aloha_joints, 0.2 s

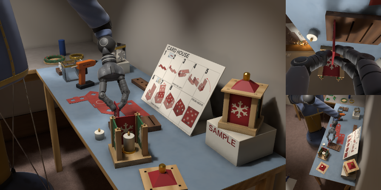R joints 121 -9 -132 106 -74 5 153, 739 10 113, 39 -48 -79, 75 66 -3, 1, tips 0 -13 177, 15 11 179, -15 11 179. Torso joints 611. Base. Camera 1301 -1001 644, -37 84 -39, 92 40 -1
[2.119, -0.164, -2.304, 1.846, -1.293, 0.080, 2.667, 0.01, 0.000, -0.013, 0.177, 0.015, 0.011, 0.179, -0.015, 0.011, 0.179, 0.611, 0.000, 0.000, 0.000]

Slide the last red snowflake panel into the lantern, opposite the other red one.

[2.119, -0.164, -2.304, 1.847, -1.293, 0.080, 2.667, 0.00, 0.000, -0.001, 0.171, 0.015, 0.003, 0.174, -0.015, 0.001, 0.175, 0.611, 0.000, 0.000, -0.001]
